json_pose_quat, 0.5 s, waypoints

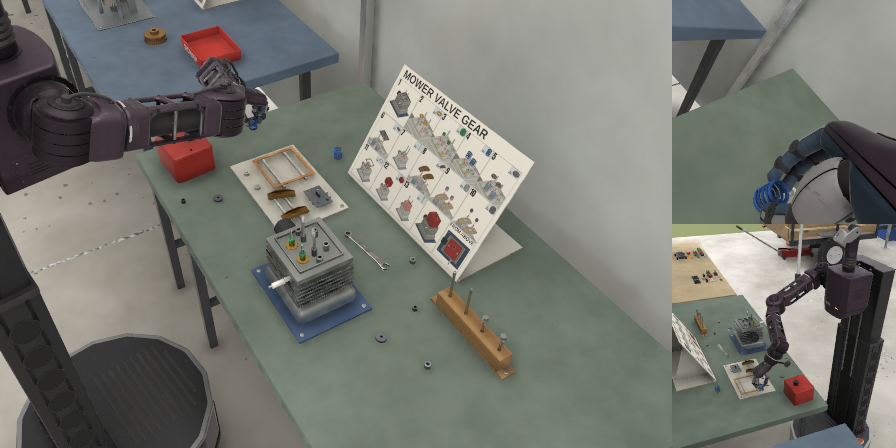R 578 95 92, 0 0 -100, 100 0 0, 16, tips 12 24 104, 21 52 106, 6 53 105, -8 36 48, -18 34 43. Base. Camera -146 -1088 1080, 46 54 -70, 77 -64 1
{"arm": {"position": [0.578, 0.095, 0.092], "rotation": [0.002, 0.708, 0.706, 0.000], "gripper": 0.016, "thumb": [0.012, 0.024, 0.104], "index": [0.021, 0.052, 0.106], "middle": [0.006, 0.053, 0.105], "ring": [-0.008, 0.036, 0.048], "little": [-0.018, 0.034, 0.043]}, "base": [0.000, 0.000, 0.000]}

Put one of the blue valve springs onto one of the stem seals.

{"arm": {"position": [0.577, 0.094, 0.092], "rotation": [0.003, 0.706, 0.708, 0.003], "gripper": 0.001, "thumb": [0.013, 0.034, 0.103], "index": [0.019, 0.047, 0.104], "middle": [0.005, 0.049, 0.104]}, "base": [-0.059, 0.005, -0.264]}
